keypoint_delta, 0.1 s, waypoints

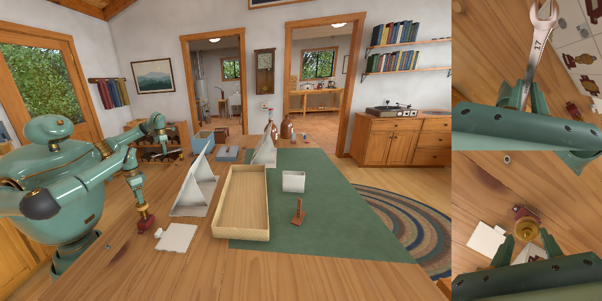R -430 473 717, 0 100 0, -63 0 78, 50. L -414 400 1097, 0 100 0, 52 0 -85, 16. Base. Camera 630, -3 36 93, 100 8 0

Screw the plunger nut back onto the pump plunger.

R490490490501500501499500499 L500500500491500513508500486 B500500500
